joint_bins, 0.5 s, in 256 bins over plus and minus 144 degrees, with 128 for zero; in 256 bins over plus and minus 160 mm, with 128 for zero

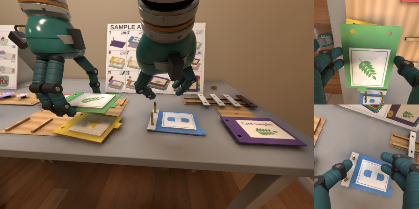R joints 93 37 -79 124 -130 99 2, 439 -36 87, 59 -8 -80, 15 -97 21, 49, tips 0 -34 146, 12 32 147, -12 32 147. L joints 79 57 -60 111 87 -95 -119, 427 160 78, -2 0 -100, 99 -14 -1, 86, tips 0 56 145, 12 -48 147, -12 -47 147. Torso joints 472. Base. Head -3 30. Camera 198 -4 188, 87 -5 -50, -5 -100 0

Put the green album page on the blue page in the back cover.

124 148 129 136 126 119 119 100 128 128 128 128 128 128 128 128 128 134 111 125 120 125 126 136 144 128 128 128 128 128 128 128 128 128 128 128 128 128 128 128
